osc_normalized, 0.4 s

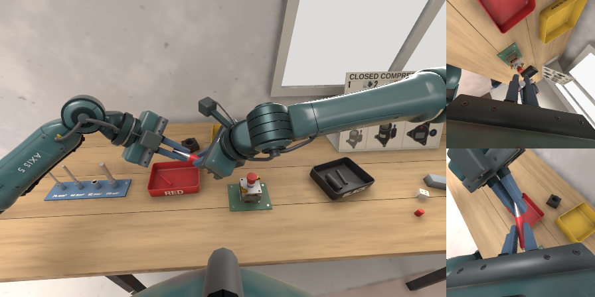R 426 52 207, 39 58 -71, 91 -36 20, 14. L 450 99 201, 20 -71 -67, 71 -36 60, 10. Base. Head 0 42. Camera 113 0 524, 74 0 -67, 0 -100 0

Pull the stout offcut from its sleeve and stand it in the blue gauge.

[-0.022, -0.070, -0.010, 0.000, 0.000, 0.000, 0.99, 0.023, 0.073, 0.015, 0.000, 0.000, 0.000, 1.00, 0.000, 0.000, 0.000, 0.000, 0.000]
